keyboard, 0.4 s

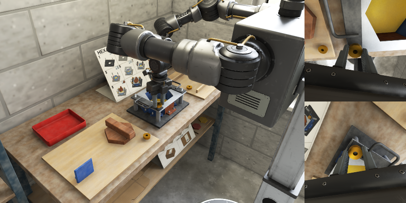R 51 664 1206, 0 100 0, 99 0 13, 32. L 40 665 955, 0 100 0, 83 0 55, 31. Camera 786, 1 57 82, 100 -1 0

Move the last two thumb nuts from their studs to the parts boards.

R> q46 x32 L> q46 x31
